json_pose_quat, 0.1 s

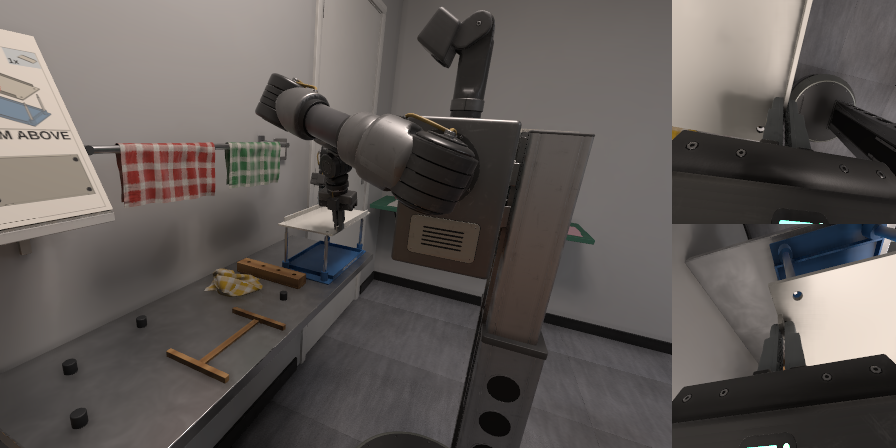R 573 -438 187, 0 27 -96, -100 2 1, 5. L 383 -177 189, -1 -26 -97, -100 2 0, 5. Base. Camera 10 768 487, 36 -89 -28, -92 -39 7
{"right": {"position": [0.573, -0.438, 0.187], "rotation": [0.092, -0.692, 0.709, 0.098], "gripper": 0.005}, "left": {"position": [0.383, -0.177, 0.189], "rotation": [0.094, 0.693, -0.709, 0.090], "gripper": 0.005}, "base": [0.000, 0.000, 0.000]}

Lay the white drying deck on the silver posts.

{"right": {"position": [0.573, -0.438, 0.183], "rotation": [0.090, -0.692, 0.710, 0.094], "gripper": 0.000}, "left": {"position": [0.385, -0.176, 0.185], "rotation": [0.093, 0.692, -0.710, 0.091], "gripper": 0.000}}
